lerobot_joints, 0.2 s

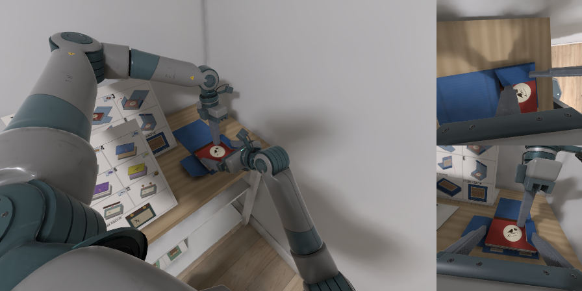R joints 31 -9 -48 100 31 -72 -11, 534 298 52, 27 78 -57, 95 -32 1, 128. L joints 99 55 -116 96 -75 66 17, 590 347 35, -6 -19 -98, -31 -93 20, 0. Torso joints 680. Base. Head 32 46. Camera 121 44 587, 59 37 -72, 53 -85 0
{"right_j1.pos": 30.9, "right_j2.pos": -9.2, "right_j3.pos": -48.1, "right_j4.pos": 100.2, "right_j5.pos": 31.2, "right_j6.pos": -71.5, "right_j7.pos": -10.7, "right_grip.pos": 100, "left_j1.pos": 98.7, "left_j2.pos": 55.1, "left_j3.pos": -116.4, "left_j4.pos": 96.4, "left_j5.pos": -75.3, "left_j6.pos": 66.2, "left_j7.pos": 17.1, "left_grip.pos": 0, "t1.pos": 680.1, "forward.pos": 0.0, "left.pos": 0.0, "turn_left.pos": 0.0, "pan.pos": 32.2, "tilt.pos": 45.7}

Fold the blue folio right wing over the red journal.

{"right_j1.pos": 30.9, "right_j2.pos": -9.5, "right_j3.pos": -47.7, "right_j4.pos": 98.9, "right_j5.pos": 32.9, "right_j6.pos": -72.5, "right_j7.pos": -10.2, "right_grip.pos": 100, "left_j1.pos": 98.2, "left_j2.pos": 55.0, "left_j3.pos": -116.4, "left_j4.pos": 96.0, "left_j5.pos": -75.0, "left_j6.pos": 65.9, "left_j7.pos": 16.7, "left_grip.pos": 0, "t1.pos": 679.2, "forward.pos": -0.1, "left.pos": 0.0, "turn_left.pos": 0.0, "pan.pos": 32.2, "tilt.pos": 45.7}
